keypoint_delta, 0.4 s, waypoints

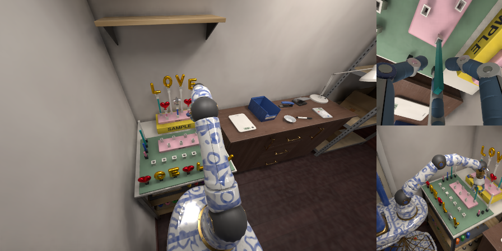R 67 617 663, 3 100 3, -24 -2 97, 29, tips 0 -27 146, 18 8 143, -19 7 144. Base. Head -14 45. Camera 814, 0 71 71, 100 0 0

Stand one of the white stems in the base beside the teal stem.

R507445502499501493495499511t500500500i505506504m495506502 B500500500
